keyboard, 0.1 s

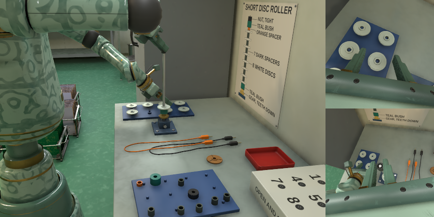R 1 172 1035, 59 69 42, 58 0 -81, 16. L 15 434 1184, 68 69 25, 35 -1 -94, 63. Base. Camera 501, 0 37 93, 100 0 0

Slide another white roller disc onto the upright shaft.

R> a1 f17 s1 x4 L> d1 f4
